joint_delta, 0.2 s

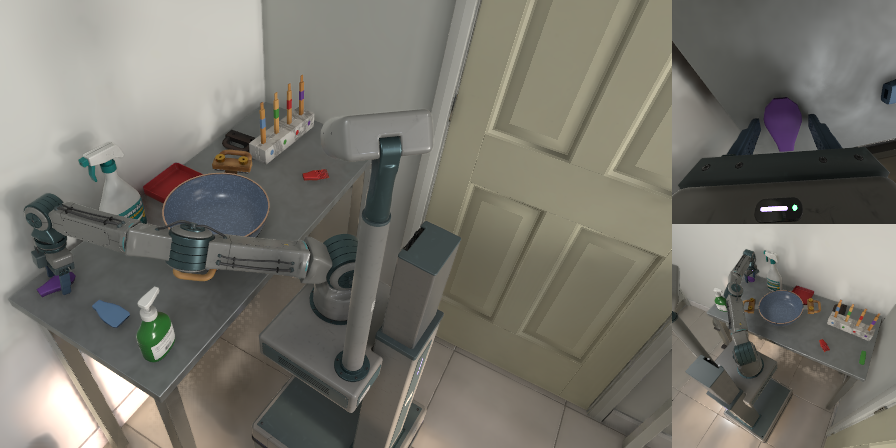R joints 130 -71 116 39 67 85 115, 654 425 14, 3 18 -98, -98 17 0, 69. Torso joints 510. Base. Camera -353 765 1108, 36 -61 -71, -83 -56 6

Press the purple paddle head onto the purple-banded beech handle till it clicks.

R500500500499500500500500
